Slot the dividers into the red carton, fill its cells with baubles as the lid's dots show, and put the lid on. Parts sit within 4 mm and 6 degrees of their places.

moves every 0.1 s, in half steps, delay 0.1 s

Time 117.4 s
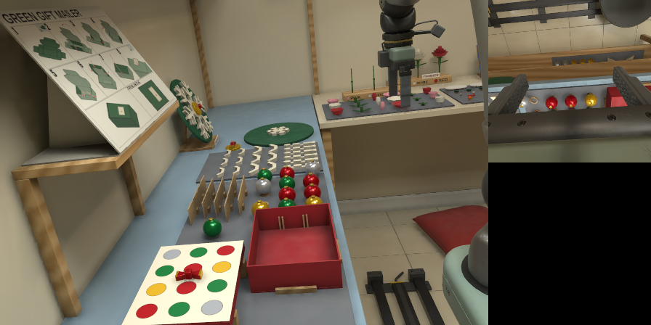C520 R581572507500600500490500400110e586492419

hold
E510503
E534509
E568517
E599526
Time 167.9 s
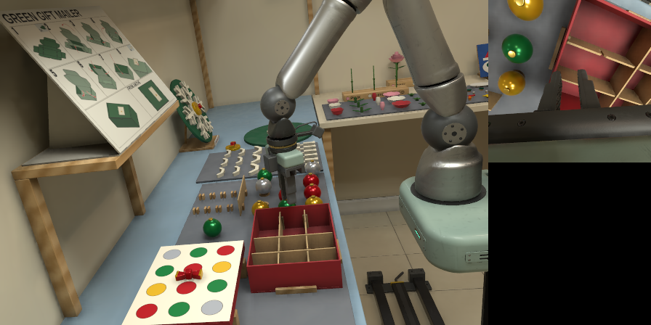C520 R504615482500600500540500408020e569496490

R466500576500462500500
R466500574500462502500
R468502574500464502500
R468502576502464500500
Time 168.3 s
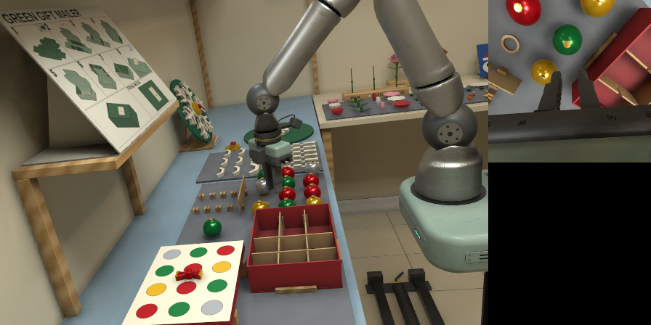C520 R496616498499600500564500423020e565498498

R466500576502462500500
R466500574500462500500
R468500574500464500500
R468500576500464500500
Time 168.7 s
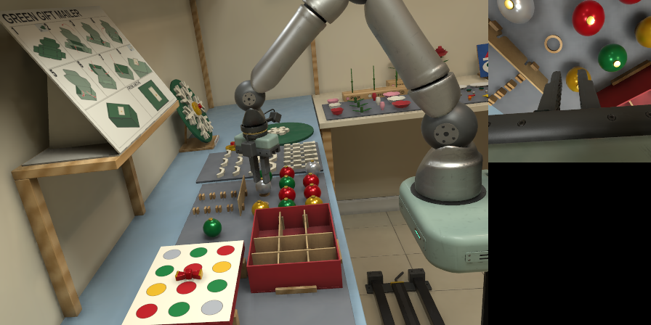C520 R489616515500600500583500445020e560503507

R468500576500464500500
R468500576500464502500
R467500572500464502500
R469500569500466500500
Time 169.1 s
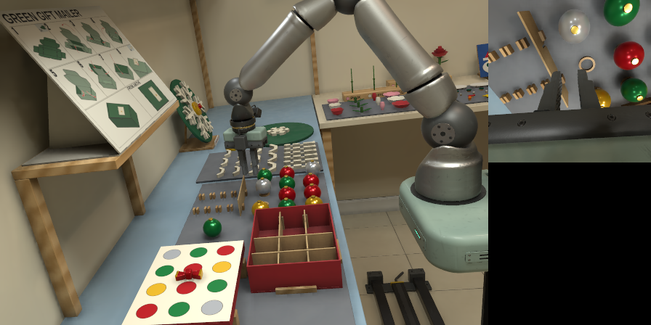C520 R482616532500600500595500469020e555508517

R473502560502470500500
R480500543502478500500
R489500525500488500500
R494500511
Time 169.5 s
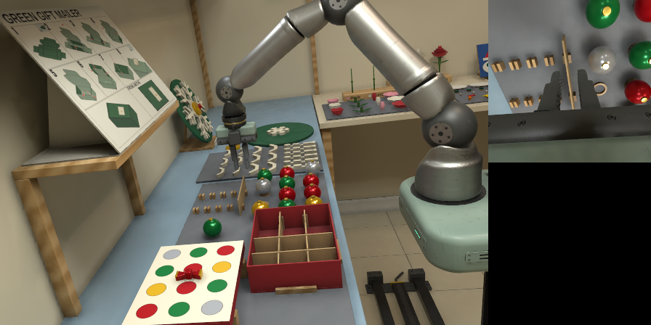C520 R477616543501600500599499489020e552513523

hold
hold
hold
R502514500
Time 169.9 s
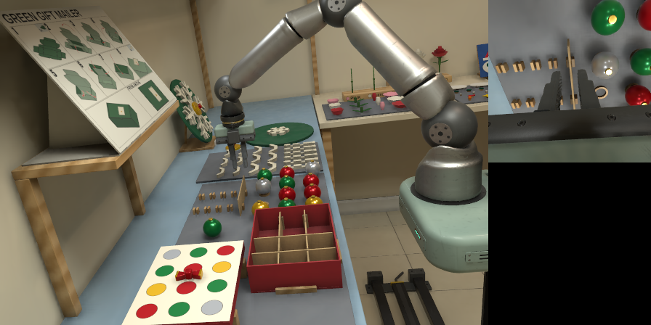C520 R476616544500600500599500490020e552513523

R502528500
R500544500
R500552500
R500550498500498502500
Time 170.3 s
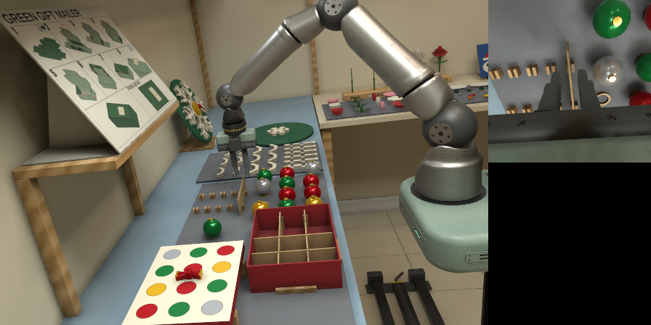C520 R477625544500600500599500489020e550516525

R500540498
R500524500500500500500
hold
R500500500
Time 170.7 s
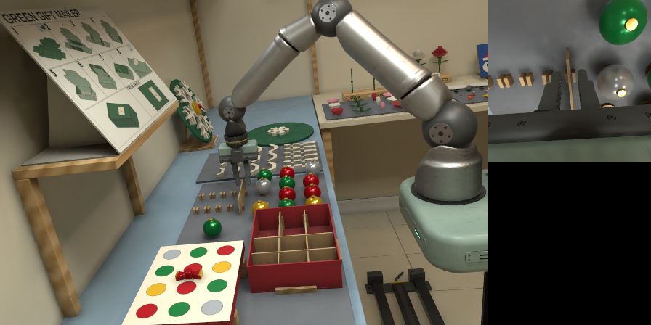C520 R476630544500600500600500490020e548518526

R500500500500500500480
hold
hold
hold
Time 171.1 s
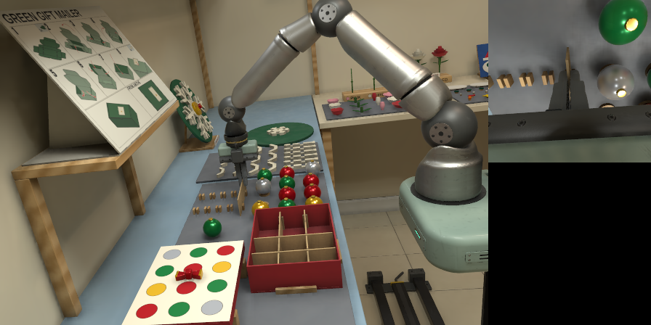C520 R476630544500600500600500490002e548518526

hold
hold
R500490500
R500478500
R500464500
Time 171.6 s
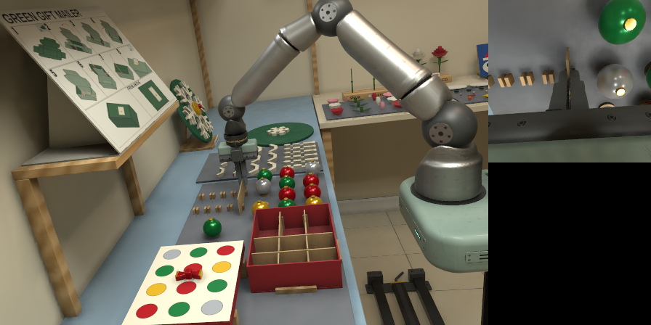C520 R477628544500600500600500490002e548517526

R500452500500502500500
R500430500500510500500
R501410496500520500500
R509408482500528500500
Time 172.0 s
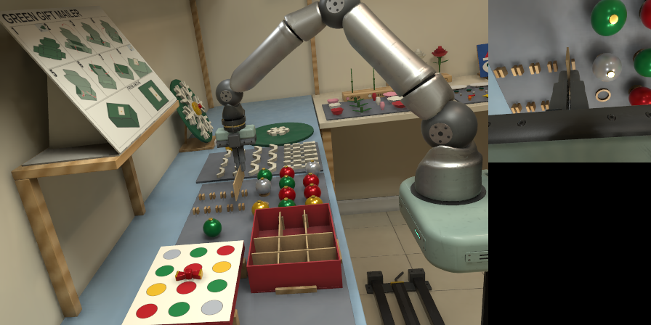C520 R477613544500600500598500482002e554512522

R517420470500532500500
R521444461500534498500
R524466455500536498500
R528478446500538498500
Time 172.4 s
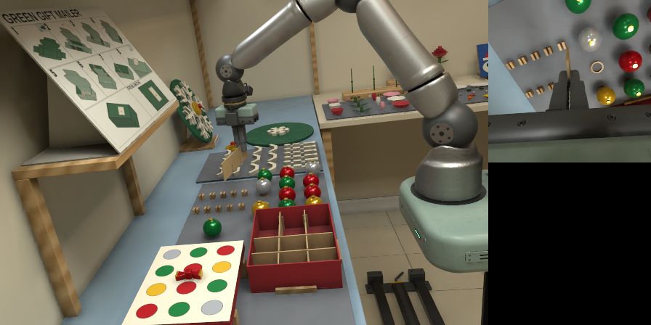C520 R481600535500600500591500458002e560504513

R534480436500538500500
R536482432500536500500
R537482430500536500500
R539484427500536500500
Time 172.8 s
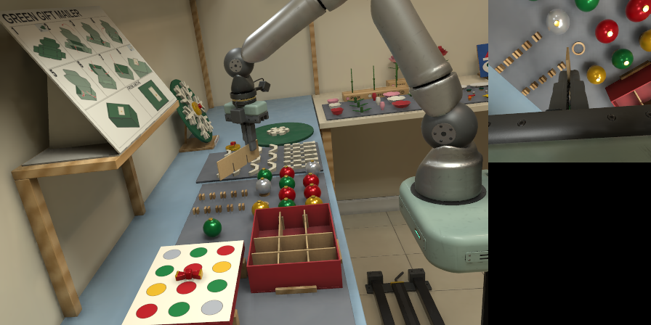C520 R489596521500600501575501434002e568498503

R540486423498536500500
R537488428498536498500
R534492434500536498500
R534496436500536500500
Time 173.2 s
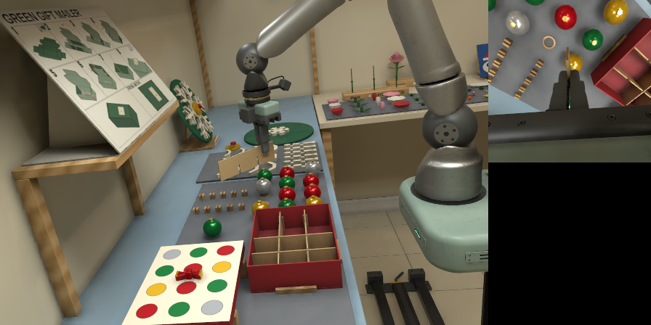C520 R497593505500600500554500416002e577494494

R536496434500536500500
R536496432498538500500
R535500430498538498500
R537500428500536498500
